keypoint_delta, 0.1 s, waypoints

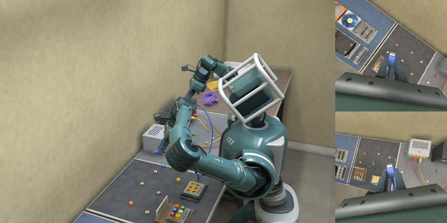R 65 677 1526, -50 87 1, 2 0 100, 19. L -51 744 1207, -48 88 1, 3 0 100, 19. Base. Camera 1066, -1 43 90, 100 3 0

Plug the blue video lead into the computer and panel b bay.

R499501500501499518500499480 L500499502500501478501501516 B500500500
